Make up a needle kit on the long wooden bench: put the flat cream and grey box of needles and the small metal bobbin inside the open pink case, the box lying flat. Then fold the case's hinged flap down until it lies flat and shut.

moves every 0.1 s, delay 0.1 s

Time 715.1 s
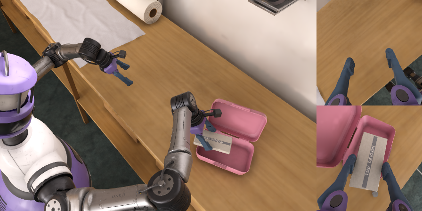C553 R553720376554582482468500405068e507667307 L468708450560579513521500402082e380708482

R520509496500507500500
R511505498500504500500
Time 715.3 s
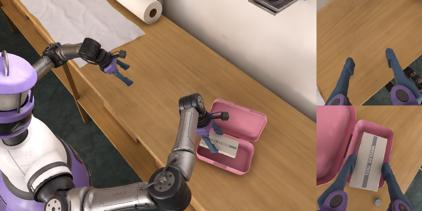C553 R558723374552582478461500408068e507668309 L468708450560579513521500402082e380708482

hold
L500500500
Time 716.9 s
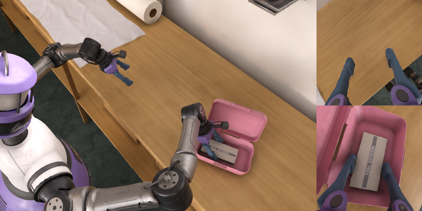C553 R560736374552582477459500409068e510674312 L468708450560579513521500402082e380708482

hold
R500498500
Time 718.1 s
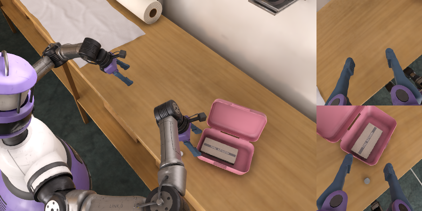C553 R536720372556582495490500401082e506666295 L468708450560579513521500402082e380708482

R470506497499490501500
R476506497499492501500
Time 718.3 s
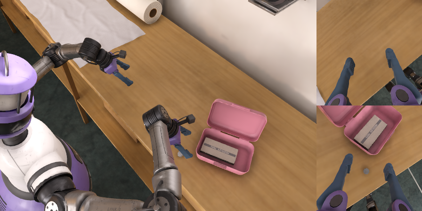C553 R527721371557582501500500400082e504664292 L468708450560579513521500402082e380708482

R487504499500495501500
R496501500
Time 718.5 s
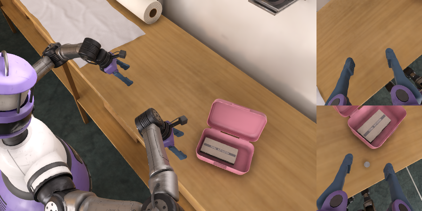C553 R522723370556583504507500400082e503663291 L468708450560579513521500402082e380708482

R500500500
hold
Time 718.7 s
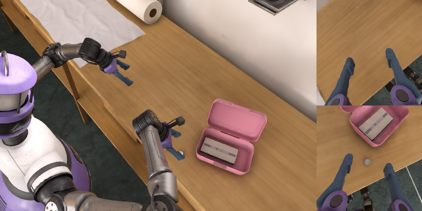C553 R521723370556583505508500400082e503663290 L468708450560579513521500402082e380708482

R501502500500500500460
R504512500
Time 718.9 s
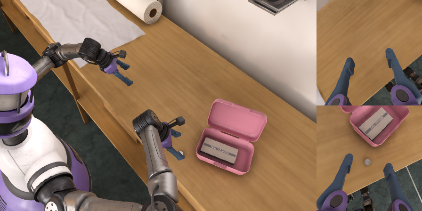C553 R521723370556583505508500400082e503663290 L468708450560579513521500402082e380708482

R509523500
R509527500
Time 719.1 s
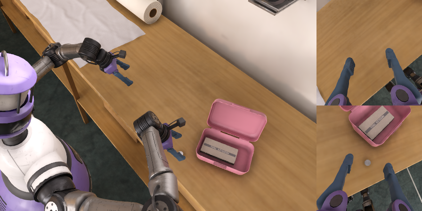C553 R522727370556583505509500400073e504664290 L468708450560579513521500402082e380708482

R506526500e502501506
R502520500e501499505
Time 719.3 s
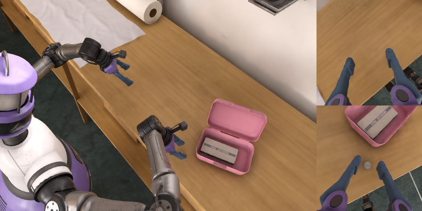C553 R524733370556583505508500400042e505666291 L468708450560579513521500402082e380708482

R500514500e501501504
R500508500
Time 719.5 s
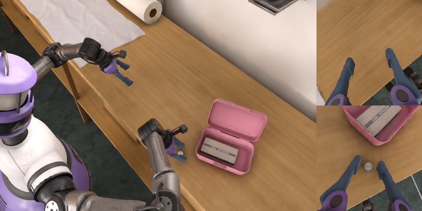C553 R524737370556583505508500400042e505666292 L468708450560579513521500402082e380708482

hold
R500500500
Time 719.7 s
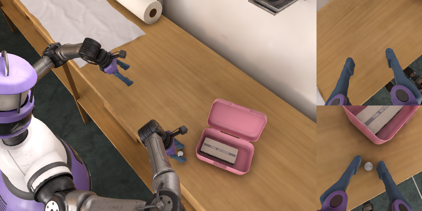C553 R524738370556583505508500400042e505666293 L468708450560579513521500402082e380708482

hold
R500500500500500500472
hold
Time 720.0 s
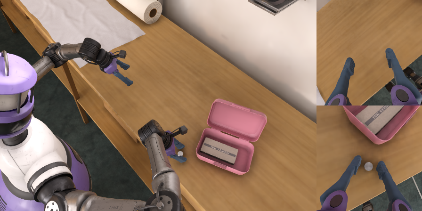C553 R524738370556583505508500400042e505666293 L468708450560579513521500402082e380708482

hold
hold
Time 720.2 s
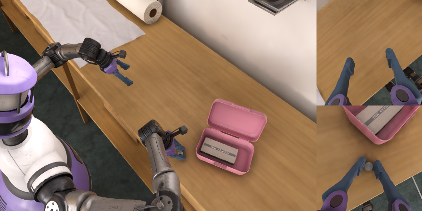C553 R524738370556583505508500400020e505666293 L468708450560579513521500402082e380708482

R500499500
R504488499500502500492
R509475498500505500500
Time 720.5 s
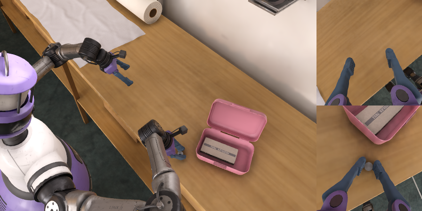C553 R524738370556583505508500400020e505666293 L468708450560579513521500402082e380708482

R521468496500510500500
R533468493500514500500
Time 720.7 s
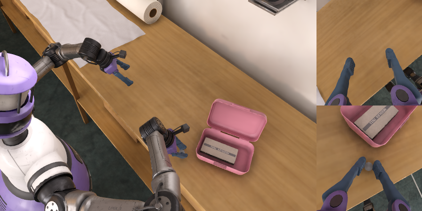C553 R526732370556583503505500400020e504664292 L468708450560579513521500402082e380708482

R543475492500514500500e500498503
R549485492500512500500e503503506
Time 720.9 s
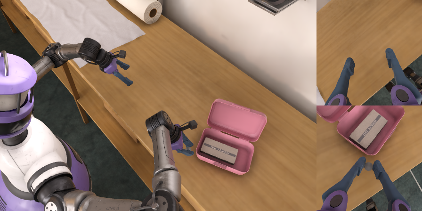C553 R533725369556583497494500400020e503662292 L468708450560579513521500402082e380708482

R552494493500510499500e504505509
R553501494500508499500e505507512
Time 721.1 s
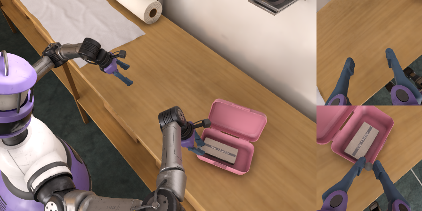C553 R544722367554583492485500401020e504663293 L468708450560579513521500402082e380708482

R554504494500508499500e506508515
R553505493500509499500e507509519
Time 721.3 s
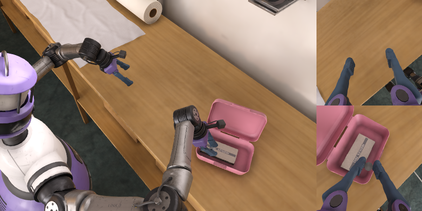C553 R556721365554583488478500402020e505664296 L468708450560579513521500402082e380708482

R549505495500509499500e507510523
R543504497500509499500e506511526
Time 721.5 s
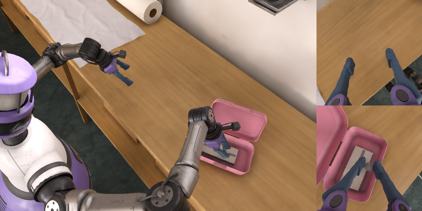C553 R568722364553584484471500404020e506666300 L468708450560579513521500402082e380708482

R534504498500508498500
R526503499499506498500
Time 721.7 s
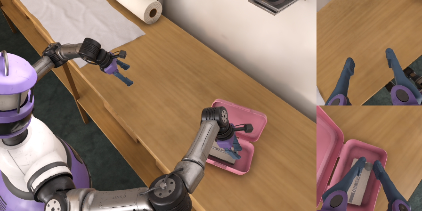C553 R577723363551584480464500407020e508668306 L468708450560579513521500402082e380708482

R515502500
R505501500500501500500
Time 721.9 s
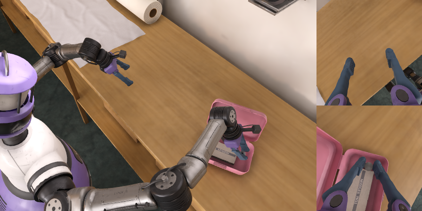C553 R583724363551583477460500409020e508670311 L468708450560579513521500402082e380708482

R500500500
hold
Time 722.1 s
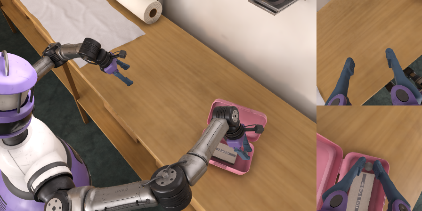C553 R585724363551583477459500409020e508671312 L468708450560579513521500402082e380708482

R500502500
R500511500
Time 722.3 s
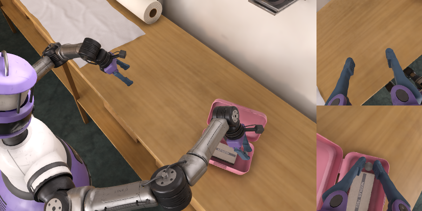C553 R584724363551583477459500409020e508671312 L468708450560579513521500402082e380708482

R500521501
R500524501
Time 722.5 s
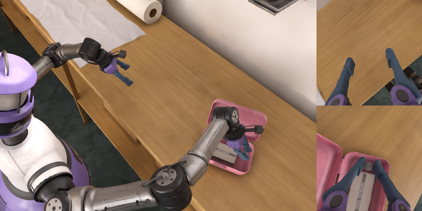C553 R584726363551583477459500409020e509671312 L468708450560579513521500402082e380708482

R500522501
R500517500
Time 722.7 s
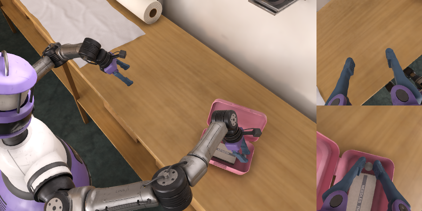C553 R585731363551583477459500409020e509673312 L468708450560579513521500402082e380708482

R500512500
R500506500
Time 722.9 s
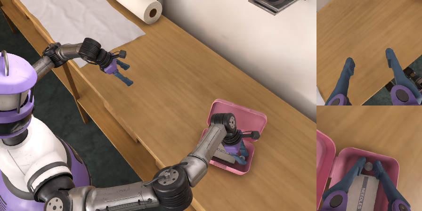C553 R585735363551583477459500409020e510675313 L468708450560579513521500402082e380708482

R500502500
hold
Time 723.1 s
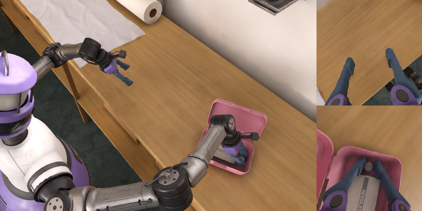C553 R585737363551583477459500409020e510675313 L468708450560579513521500402082e380708482

hold
R500501500500500500540
R500501500500500500540
R500501500500500500540
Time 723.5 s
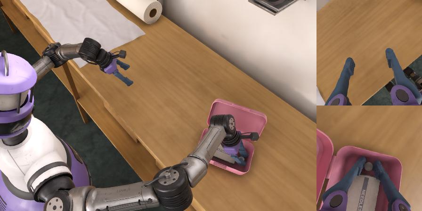C553 R585737363551583477459500409020e510675313 L468708450560579513521500402082e380708482

R500501500500500500540
R500501500500500500525
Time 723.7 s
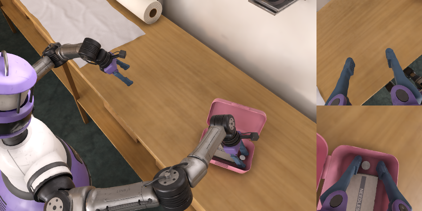C553 R584737363551583477459500409054e510675313 L468708450560579513521500402082e380708482

hold
hold
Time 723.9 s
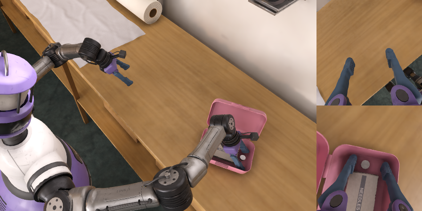C553 R584737363551583477459500409065e510675313 L468708450560579513521500402082e380708482

hold
R500494500
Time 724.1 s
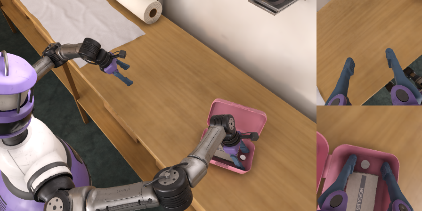C553 R584737363551583477459500409065e510675313 L468708450560579513521500402082e380708482

R500480500
R500465502502499500500
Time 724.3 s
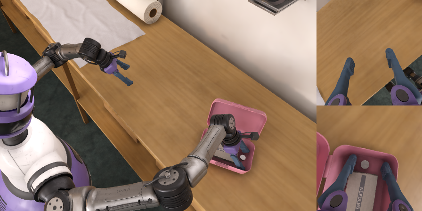C553 R584735363551583477459500409065e510675312 L468708450560579513521500402082e380708482

R498457506506499499500e496486492
R496454510510499499500e496487490
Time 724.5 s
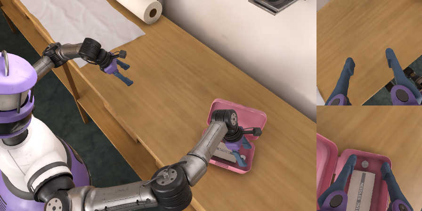C553 R584726364551583479460502409065e509671312 L468708450560579513521500402082e380708482

R495455515513499499500e495487490
R494456518515499499500
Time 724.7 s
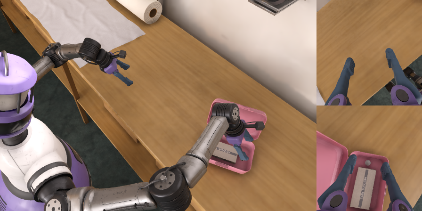C553 R583716366552584487460510409065e508669309 L468708450560579513521500402082e380708482

R494456520516499498500
R494460525516499498500
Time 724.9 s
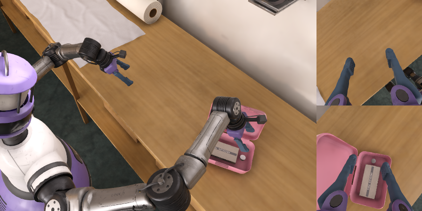C553 R582706371553585497461522410065e506666307 L468708450560579513521500402082e380708482

R495466532516498499500
R496477537515498499500
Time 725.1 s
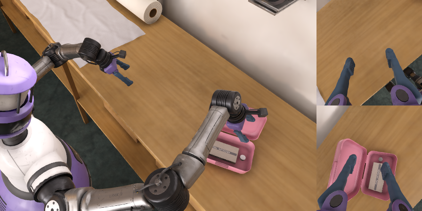C553 R580698377554584508462533413065e505663307 L468708450560579513521500402082e380708482

R498492537513499499500e501504512
R499504534511499499500e504509512
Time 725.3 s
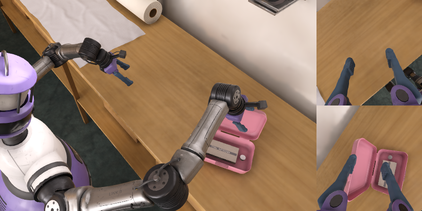C553 R580693385555582518464543417065e505662309 L468708450560579513521500402082e380708482

R501511526508499499500
R500509517505499499500
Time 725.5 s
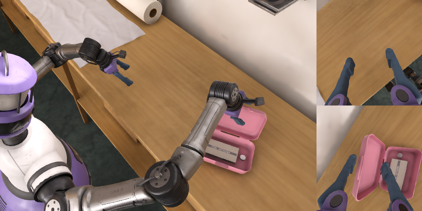C553 R580695392555580524464549420065e505664312 L468708450560579513521500402082e380708482

R499504508
hold
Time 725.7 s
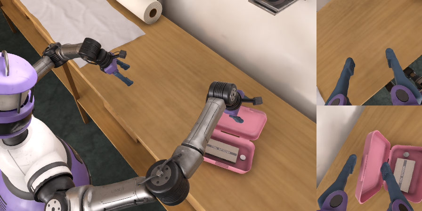C553 R580697395555579527465551422065e506665313 L468708450560579513521500402082e380708482

hold
hold
hold
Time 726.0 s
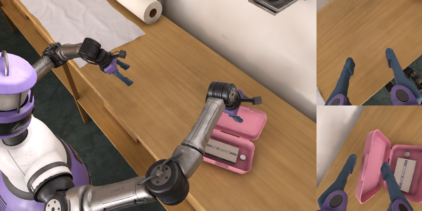C553 R579697395555579527465551422065e506665314 L468708450560579513521500402082e380708482

R501510502500499500519
R502520504500498500500
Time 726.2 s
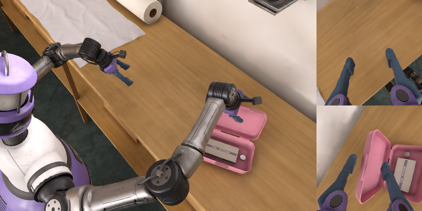C553 R579697395555579527465551422065e506665314 L468708450560579513521500402082e380708482

R501526503500498500500
R499523499500497500500
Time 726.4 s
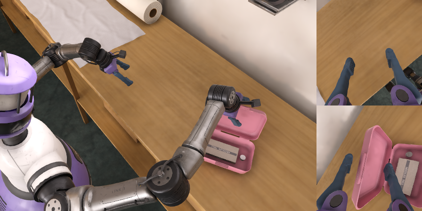C553 R580703396555579528467551421084e507667314 L468708450560579513521500402082e380708482

R494509487
R489494474501499500500e500499467
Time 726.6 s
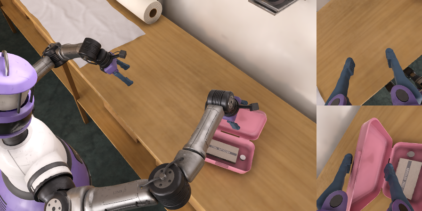C553 R579707395554579529468551420085e507668312 L468708450560579513521500402082e380708482

R487487468
R488487468501500501500
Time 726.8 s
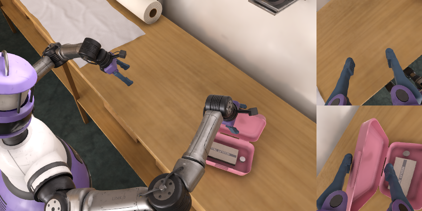C553 R577705389554578530469552421085e507668305 L468708450560579513521500402082e380708482

R488491470
R488497471500499501500e493497468
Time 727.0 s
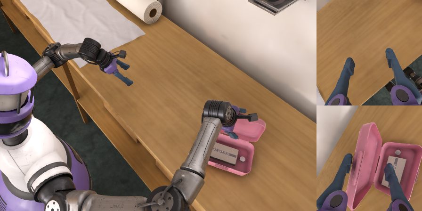C553 R574702382554578531468553421085e506667297 L468708450560579513521500402082e380708482

R489510472e493501469
R490521475501500501500
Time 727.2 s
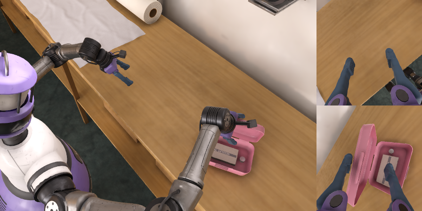C553 R571702375553578531469553421085e505666289 L468708450560579513521500402082e380708482

R492531478
R494530481
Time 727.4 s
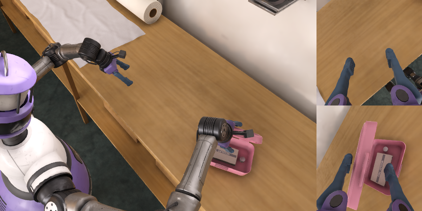C553 R569708370553578532469553421084e504668283 L468708450560579513521500402082e380708482

R493528482
R492524482
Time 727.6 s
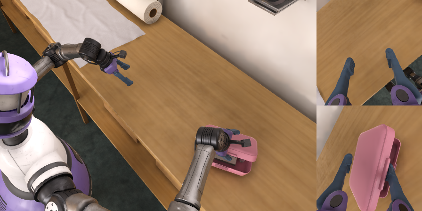C553 R568714366553579532469553421085e503671278 L468708450560579513521500402082e380708482

R492518480
R492512478
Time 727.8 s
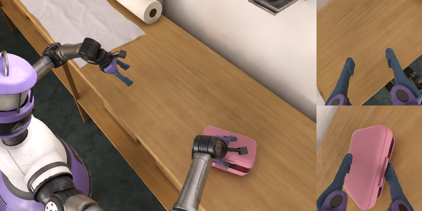C553 R566720362553579532469553421085e502674273 L468708450560579513521500402082e380708482

R492508479
R492508481
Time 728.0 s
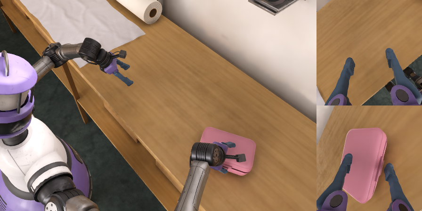C553 R564722357553579532469553421084e500677268 L468708450560579513521500402082e380708482

R494509485
R495510488
